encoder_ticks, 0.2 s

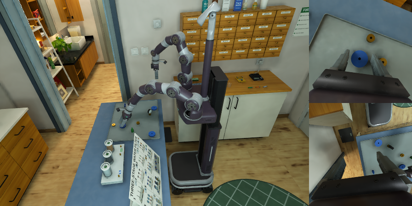R joints 37 -1 15 116 0 50 -37, 300 -370 301, 0 0 -100, 0 100 0, 94. L joints -26 63 18 59 -56 22 -95, 631 -8 52, 52 9 -85, 17 -99 0, 65. Torso joints 806. Base. Camera 307 1186 1111, 2 -81 -59, -100 2 -6
2471,2033,2223,3368,2051,2614,1623,94,1758,2767,2254,2724,1410,2295,969,65,806,0,0,2048

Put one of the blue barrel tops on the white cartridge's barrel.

2471,2033,2223,3368,2051,2614,1623,94,1756,2791,2264,2699,1388,2290,993,65,805,0,0,2048
